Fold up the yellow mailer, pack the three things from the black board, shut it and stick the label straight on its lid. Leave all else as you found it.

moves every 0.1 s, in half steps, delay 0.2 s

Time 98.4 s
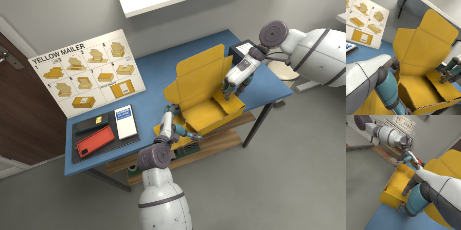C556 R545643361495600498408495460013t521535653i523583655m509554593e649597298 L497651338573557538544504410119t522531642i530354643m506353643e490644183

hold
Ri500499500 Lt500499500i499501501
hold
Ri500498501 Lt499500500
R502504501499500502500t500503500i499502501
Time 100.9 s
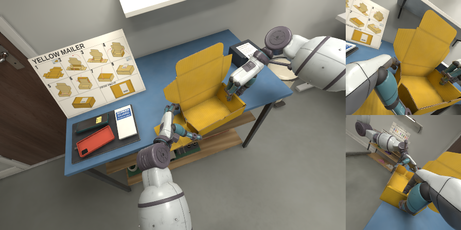C556 R547647362479597491411478461002t522545652i523581654m509554586e649601295 L497651338573557538544504410119t521530642i530353643m506353643e490644183

Rt501514496i502487496m500500499 Li500502500
R500498500497500507500t501515495i502486496m500500499
R504498502494500515500t501516495i502485496m500500499 Li500502500
R505500502491500520500t502517494i503484495m500500499 Lt501500500
R505502502491500520500t502517494i503482494m500501499 Li500501501
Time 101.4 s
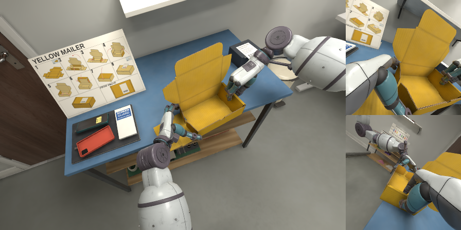C556 R547647362477597490412475461000t522547652i523579654m509554584e649602295 L497651338573557538544504410119t521531642i530353642m506353643e490644183

R504502502494500515500 Li500501501
Rt502518494i503480493m500500499
hold
Rt502519493i503478492m500500498
Rt503520492i504477492
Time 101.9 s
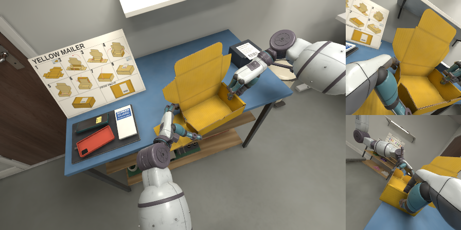C556 R547647363466593485415463463000t522548652i523580654m509555583e648604293 L497651338573557538544504410119t521531642i530353642m506353643e490644183

R500500500498500504500 Li501502502
R501500503496498509500t503521492i504475491m500500499
R502502505491496516500t503522491i504474490 Lt501499500
R502502505490496522500
R503502503491498520500t503523490i505472489m500500499
R502502501494500513500 Li500503501
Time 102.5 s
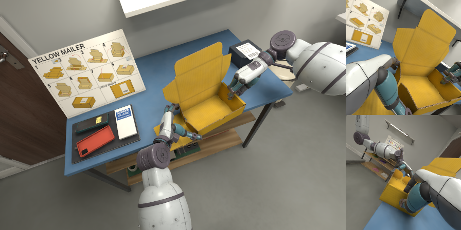C556 R547647363462591483417458463000t522549651i523580654m509555581e647605293 L497651338573557538544504410119t522531642i530353643m506353643e490644183

Rt503523490i505470488m500501499
Lt499501500
Li500503501
Rt502520492i503472489m500500499 Li500503501
R495500498502500495500t501509497i501487496e507492505 Li500503501
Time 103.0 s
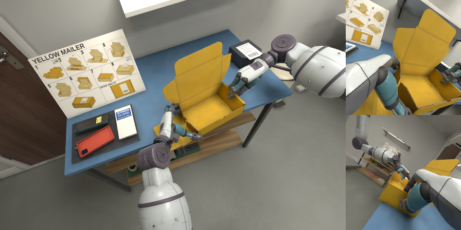C556 R547647363454586479422450464000t523550651i525581655m509556579e645606292 L497651338573557538544504410119t522530642i530353643m506353643e490644183

R489500495508498482500t501500500i501500500m500500501
R485498495515498472500t501500500i502501500m500500501
R482502492516500468500t500500499
R484508493515500465500t500502499i500500499
R486512492516500463500t500502499i499501500
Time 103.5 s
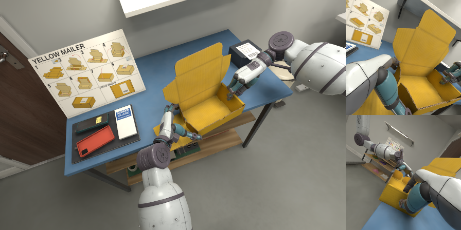C556 R546647363464592483417461461002t522546652i525583655m509556580e646604294 L497651338573557538544504410119t521531642i529354643m506353643e490644183

R487514494516500463500t500501499i499502500 Li501502502
R486516492516500463500
R489510495513500471500t501504499 Lt501499500
R493508497511500481500
R498506499t501507498
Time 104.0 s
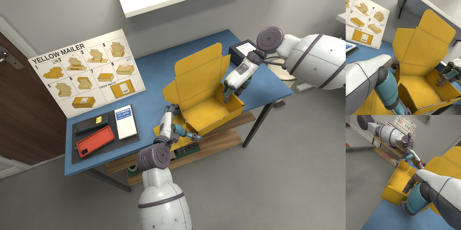C556 R544649362494600497409493458009t522542652i524586655m509556580e646598298 L497651338573557538544504410119t521531642i529353643m506353643e490644183

R500506500502500496500t501508498 Li502503502
Rt501509498
R498504499t500499501i499498500m500498513 Lt501500500
Rt500501500i500493499m500498511
Rt501508498i501487497m500500505 Li501504502
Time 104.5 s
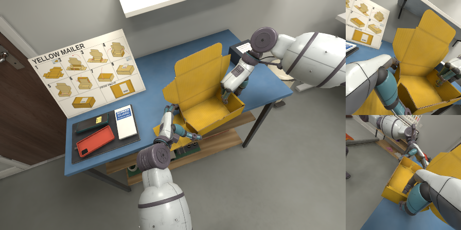C556 R544649362503600501409503458008t522542652i524586655m509556580e645596300 L497651338573557539544504410119t521530642i530353643m506353643e490644183

R504506502499500502500t502521493i503479494m500500497 Lt501500500
R505506502498500505500t503530488i504474491m500500496 Li501505501
R508504501495500511500m500500496
R510504502493500516500t503530488i504476491m500500496
R511504505489500519500m500500496
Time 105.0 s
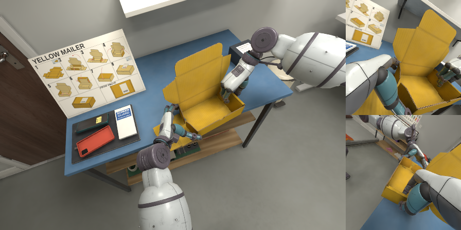C556 R544650362501600501409502458003t522543652i524578653m509554587e645597299 L497651338573557539544504410119t521530642i530354643m506353643e490644183

R511504505489500521500t503527489m500500496 Li501502501
R507504503490500522500m500501497e507512490
R507502503491500520500 Li500501501
R505502502494500513500
Lt500501500
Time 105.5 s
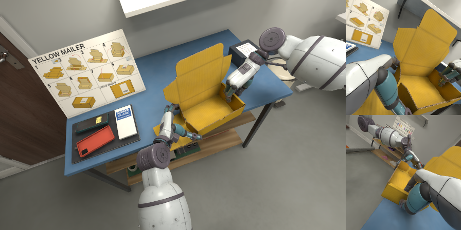C556 R546650363485599493411484458000t522547651i524576653m509555580e647600297 L497651338573557538544504410119t522530642i531355643m506353643e490644183

R500502500m500500499
hold
Li499501501
R498500499501500494500 Lt500499500
R496500498505500483500
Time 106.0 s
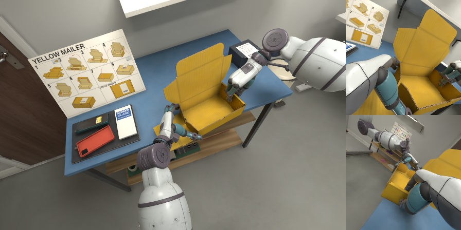C556 R546650363480598491412478459000t523548650i524576653m509556579e648601296 L497651338573557538544504410119t522531642i531355643m506353643e490644183

R493498497511500474500
R491498496513500471500t503525490i504476491
R493498497513500471500
R493498497511500474500t502525490i503480493
R495498498508500482500
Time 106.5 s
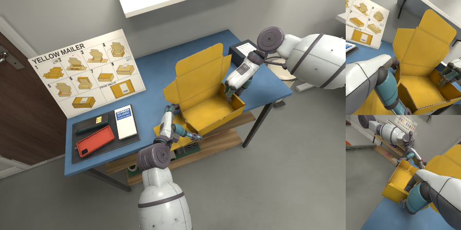C556 R546650363495600498409495458000t523549650i525572652m509556578e647598298 L497651338573557538544504410119t521530642i529354643m506353643e490644183

Li501502501
R500496500498500505500t503526488 Lt501500500
R504496502492500518500
R507498503489500526500 Lt501500501
R507500503488500527500 Li501502501
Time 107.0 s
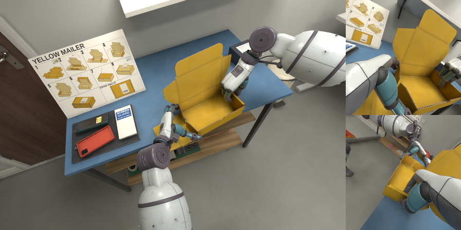C556 R546649363506600503409507458000t522549651i524572653m509556579e645595300 L497651338573557538544504410119t521530642i529354643m506353643e490644183

R504500502491500520500
hold
hold
hold
hold
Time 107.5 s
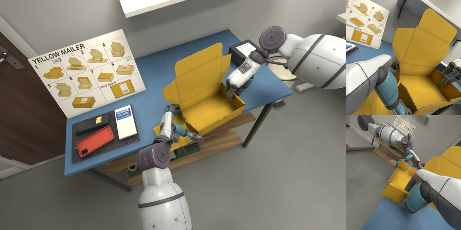C556 R546649363489599495410488458000t522550651i524573653m509556579e648599297 L497651338573557538544504410119t521531642i530354643m506353643e490644183

R498502499t502521491i503482492 Lt501499500i501501501
R498508499502500496500t502517493i502485494
R498514499503500493500t502515495i502488496 Lt501498500
R496516498504500491500t502513496i502490497 Li501502501
R496520498504500491500t501511496i501491497
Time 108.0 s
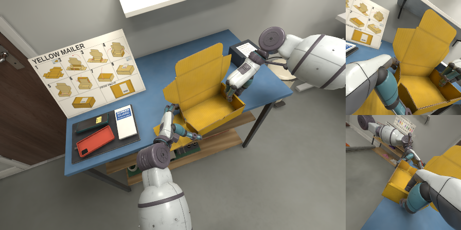C556 R546650363490599496410490458000t522550651i524573653m509556578e647599297 L497651338573557538544504410119t521531642i530353643m506353643e490644183

R496522498i501492497
R498526499t501510497i501493498 Li501503501
Rt501509497i502491497 Lt500501500
hold
Rt501509497i501492497 Li500502501
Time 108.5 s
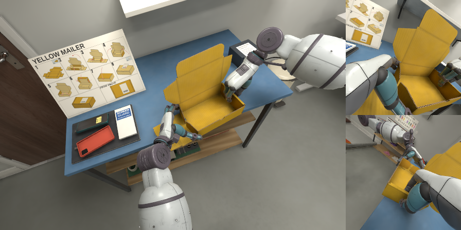C556 R546650363494600498409494458000t522549651i524573653m509556577e647598298 L497651338573557538544504410119t522529642i530354643m506353643e490644183

hold
R500524500t501509497i501493498
hold
hold
R500526500
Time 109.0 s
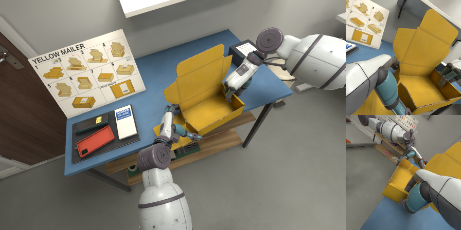C556 R546650363494600499409494458000t522548651i525573653m509556577e647598298 L497651338573557538544504410119t521530642i530354643m506353643e490644183

Rt501508498i501494498
R500518500t500503499i500497499m500500501
R502508501t500499500i500501500
R502504501
Ri500501500
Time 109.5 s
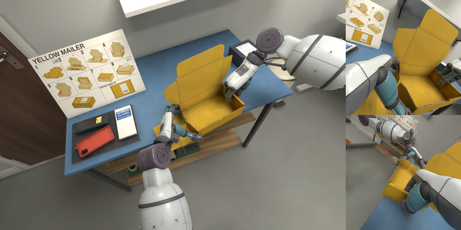C556 R546650363494600499409494458000t522548651i524573653m509556577e647598298 L497651338573557538544504410119t521530642i530354643m506353643e490644183

R499476502501500494500t500499500i500501500
R497440503501498487500t500498500i500502500
R490412502504510486500t500497500i499503500 Li500500501
R486416496503526488500m500500499
R470442483503536488500t500498500i500501500m500500501 Li501500500
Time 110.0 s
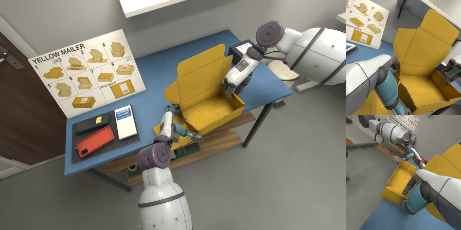C556 R546643364499600499409499458001t522545652i524576653m509556578e647596300 L497651338573557538544504410119t522530642i530355643m506353643e490644183

R449464473502538490500t500493501i500502501m500499506
R432500466501540492500t500492501i500503501m500500508 Li500500499
R431526468501540494500t500493501i499503501m500500507e482520492
R450556474501540498500t500496501i499502501m500500504
R473574486501540503500i499502501m500500503
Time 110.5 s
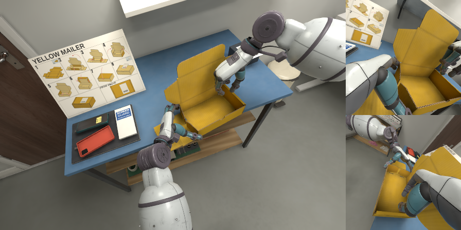C556 R535633358509600500401509489010t522537652i524580654m509556584e647593301 L497651338573557538544504410119t522530642i530354643m506353643e490644183

R493580495500532504500m499500503
R501568498500520504500t500499500
R502558501501512503500m500500503
R500554500502510501500
R500538500m500500502
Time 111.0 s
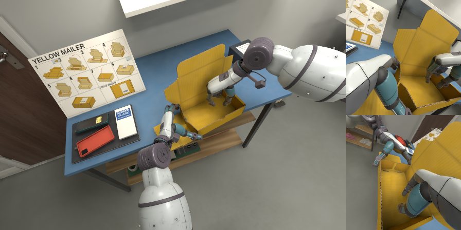C556 R530649355507600497401508515015t521534653i523583655m508555589e646602296 L497651338573557538544504410119t522530642i530354643m506353643e490644183

R501518498m500499502
R503510499
hold
hold
R503512499i500502500
R503516499
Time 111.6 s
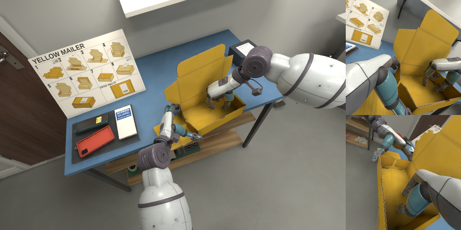C556 R530654356506600498402507518014t521533653i523581655m509554593e646605293 L497651338573557538544504410119t522530642i530354643m506353643e490644183

R503522499499500497500
R504526500
R504530500i499503501
R505532498i499504502
Ri499505502
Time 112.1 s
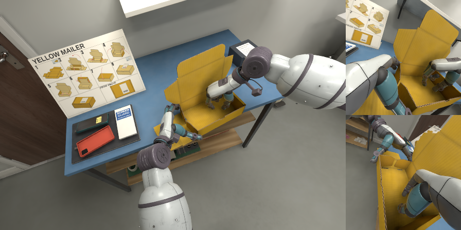C556 R529654356505600498402506519013t521533653i523580654m509554593e646605293 L497651338573557538544504410119t522530642i530354643m506353643e490644183

R507532499i499506502 Li500500501
R507534499i499507502
Ri499508502
Ri499509503
Li499501500
Ri498510503 Lt500505498i499498497m500496497
R505538498i498511502 Lt500507494i499493493m500493494
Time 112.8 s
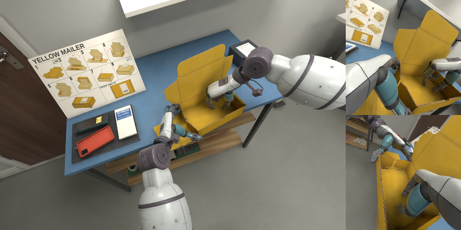C556 R529654356504600498402504519013t521533653i523579654m509554593e646605292 L497651338573557538544504410119t522530642i530352643m506353643e490644183

Lt500508492i500489488m500490491
R505536498i498512502 Lt500508492i501490490m500490491
Ri498513502 Lt500506494i501494495
hold
Ri498513502
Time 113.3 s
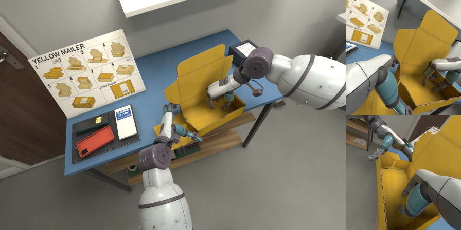C556 R529654356504600498402504519013t521533653i523580655m509554593e646606292 L498651337573557538544504410119t522542633i530341631m506341633e490644183

Ri498514502
Ri498514502
Ri498515502
L484496497497504501500
Ri498515502 L465488489495510502500
Ri498515502 L448482484492514503500
Ri498515502 L444482482489514504500
L451480478492516509500
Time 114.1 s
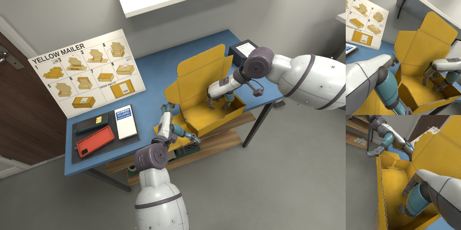C556 R530654355504600498402504519014t521533653i523581655m509554593e646606292 L495650336573558536541504409119t521544630i530340630m506339631e486643183

Ri498516502 L461480474495518515500
Ri498517502 L467480470498520519500
L468482468498520519500
L477488479498514514500
L486496492
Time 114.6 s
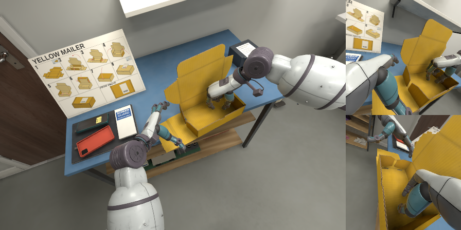C556 R530654356504600498402504519014t521533653i523581654m509554593e646606292 L484645329571567522528503404119t521544630i530340630m506339631e470637182

Ri498517502
Ri498517503 L498504505498502499500
Ri498518503
hold
Ri497518502 L498504504
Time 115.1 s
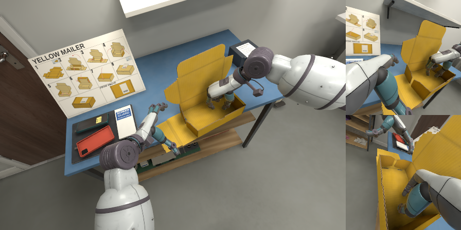C556 R530654355504600498402504519014t521533653i523582654m509554593e646606292 L481643325567572517521504402119t521544630i530340630m506339631e465634181

hold
Lt500499502i499502503m500504502
Lt500492508i496510510m500529509
Ri497519502 L498504505t500482516i493520517m500577498
Lt501477517i494528518m502591470
Lt501479512i496518511m503566455
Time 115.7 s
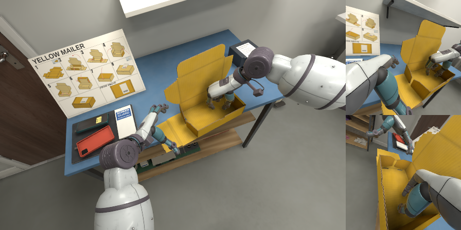C556 R530654355504600498402504519014t521533653i523582655m509554593e647605292 L481643325567572517521503402119t521539636i527346638m506361639e465634181

Lt500486506i498511505
Lm501507486
Ri497520502 Lm500502495
hold
hold
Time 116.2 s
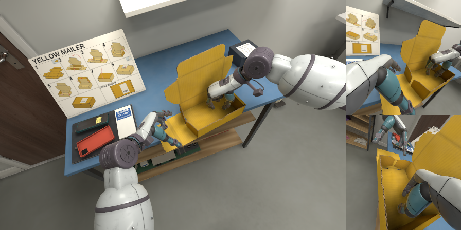C556 R530654355504600498402504519014t521533653i523582655m509554593e647605292 L481643325567572517521503402086t522514652i522370652m508445595e465634182

hold
Lt499491501i510486495
Lt497483503i510487496
Ri497521502 Lt497466504i508489496
Lt497467501i503493496
Lt501465498i501492496
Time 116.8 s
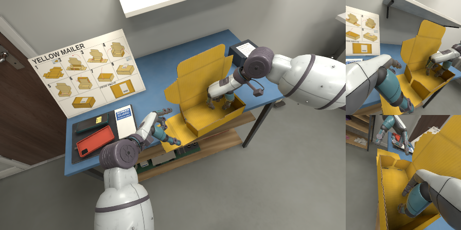C556 R530654355504600498402505519014t521533653i523582655m509554593e647605292 L481643325567572517521504402078t520500654i531358649m508446593e465634182

Lt505466494i501492495
Lt507467491
Lt507469487
Lt506471484
Ri497522501 Lt506473481
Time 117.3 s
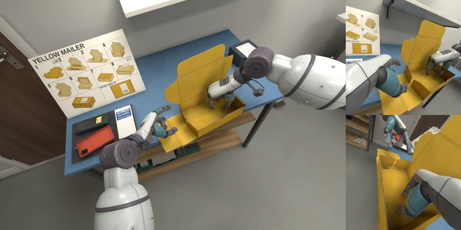C556 R530654355504600498402505519014t521533653i523582655m509554593e647605292 L481643325567572517521504402026t524444649i533348642m508446593e465634182

Lt506476479
Lt506479479
Ri497521502 Lt504486484
Lt502492491
Lt501496495
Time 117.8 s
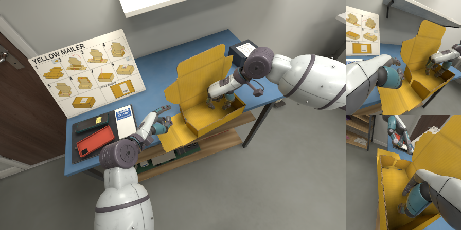C556 R530654355504600498402505519014t521533653i523583654m509554593e647605292 L481643325567572517521503402000t534404618i533348642m508446593e465634182

L496506505t501498496
hold
Lt501500497
Ri497521503 Lt501500498
Lt501500498
R500536500
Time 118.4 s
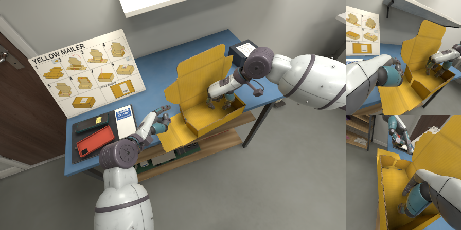C556 R530654355504600498402505519014t521533653i523583654m509554593e647605292 L481643325567572517521503402000t536398609i533348642m508446593e465634182

L499510493501502507500
L497516472505506519500
L497522453507510529500
L496522446508512532500
R500536500i497522501 L497522446508514532500e488494438
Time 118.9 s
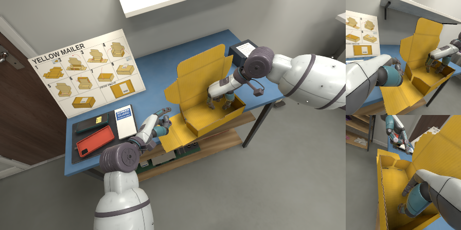C556 R530654355504600498402504518014t521533653i523582655m509554593e647605292 L481644321561577517518507402000t537398607i533348642m508446593e464634179

L497522448508514532500
L497522448508514532500
L495520447508514532500
L502522451510510531500
L512528457512506527500
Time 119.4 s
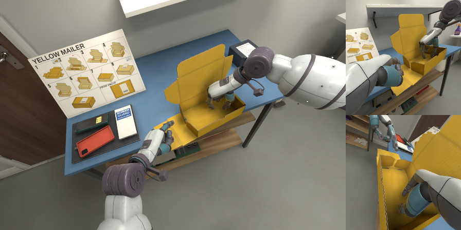C556 R530654355504600498402505518014t521533653i523583655m509554593e647605292 L479649307539590518503519402000t537398607i533348642m508446593e460632163

L525536463514504524500
L526536466514504522500
L526536466516504522500
L526534466516504522500
L524546465515504520500
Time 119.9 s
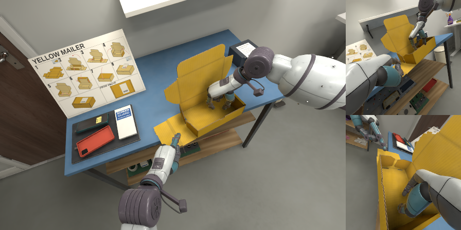C556 R530654355504600498402505518014t521533653i523583655m509554593e647605292 L482656296519594528493530405000t537398607i533348642m508446593e463631146

L521564468515504515500
L513564475513502510500
L507540490507502505500
hold
L498504505
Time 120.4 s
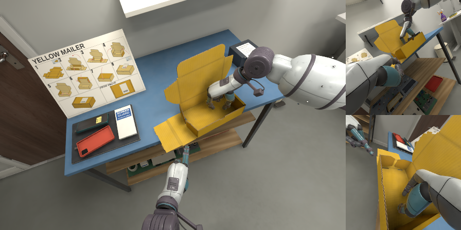C556 R530654355504600498402505518015t521533653i523583655m509554593e647605292 L487667288507591541486541410000t537398607i533348642m508446593e471631131

hold
L498508504
L497530507
L495552517e510510513
L486548542e504516537
L480522561e493516556
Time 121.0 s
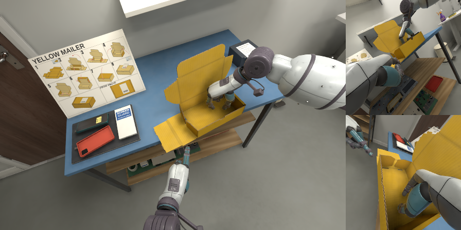C556 R530654355504600498402505518015t521533653i523583655m509554593e647605292 L487669288507591541485541410000t537398607i533348642m508446593e471631131

L480492550e487508545
L488474523e483498519
L489458510500510500500i499499500e444474513
Ri498518501 L483454514500522500500i499501501e397448527
L476452524496532500500i498499500e365424550
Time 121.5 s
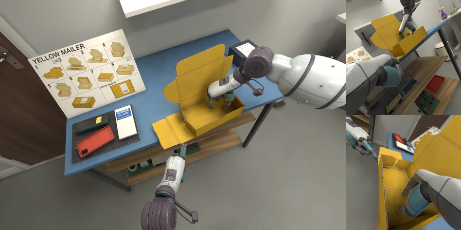C556 R530654356504600498402504518016t521533653i522585655m509554593e647605292 L484672297507591540485541410000t537398607i533349643m508446593e469633139

Ri498515501 L476454531491536500500i498493496e367418564
Ri498514502 L481458533491532500500i499488492e397430566
R501538498i498513502 L491468531493526501500i500491494
Ri498512502 L497476527494522499500i502490493
L496476529493520501500i504492494
